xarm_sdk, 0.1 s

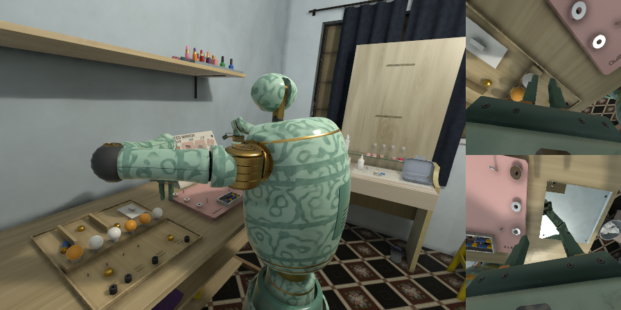R 459 -308 144, 0 -1 -100, 34 -94 1, 61. L 470 184 105, -1 -1 -100, -88 -48 1, 22. Base. Camera -171 701 500, 53 -81 -26, -83 -56 5
right.set_servo_cartesian([459.5, -307.7, 144.2, 179.6, -0.1, 19.8])
right.set_gripper_position(471)
left.set_servo_cartesian([469.9, 184.4, 105.3, 179.3, -0.2, -61.2])
left.set_gripper_position(169)
base.move(0.0, 0.0, 0.0)

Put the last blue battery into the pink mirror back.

right.set_servo_cartesian([459.4, -307.7, 144.3, 179.5, -0.1, 19.8])
left.set_servo_cartesian([492.3, 246.5, 104.4, 179.3, 0.1, -52.7])
base.move(0.0, 0.1, 0.0)
